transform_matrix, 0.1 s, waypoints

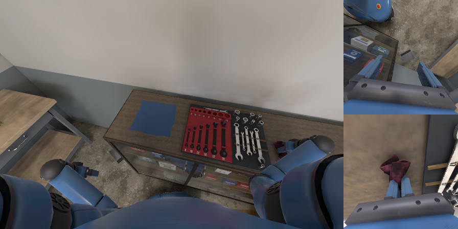R 350 -660 1027, 24 -7 -97, 28 96 0, 10. L 278 449 1003, 12 0 -99, 0 100 0, 94. Base. Camera 104 -3 1743, 60 -3 -80, -5 -100 0
right matrix: -0.929 0.282 0.239 0.350 0.274 0.959 -0.068 -0.660 -0.248 0.002 -0.969 1.027; gripper: 0.010
left matrix: -0.993 0.003 0.121 0.278 0.003 1.000 0.001 0.449 -0.121 0.001 -0.993 1.003; gripper: 0.094
base: 0.000 0.000 0.000

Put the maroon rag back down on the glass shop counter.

right matrix: -0.929 0.284 0.238 0.350 0.276 0.959 -0.067 -0.660 -0.247 0.004 -0.969 1.027; gripper: 0.050
left matrix: -0.993 0.003 0.121 0.278 0.004 1.000 0.001 0.449 -0.121 0.001 -0.993 1.003
